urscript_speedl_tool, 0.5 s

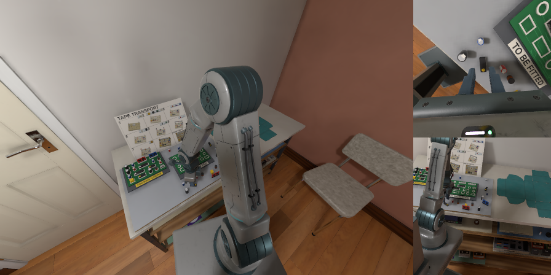R -73 660 364, -1 100 0, 6 0 100, 26. Base. Camera 727, 0 69 72, 100 0 0

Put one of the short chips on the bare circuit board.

speedl(in_tool([-0.001, 0.004, 0.056, 0.00, 0.00, 0.00]), a=5)
rq_move(196)
set_base([0.000, 0.000, 0.000])
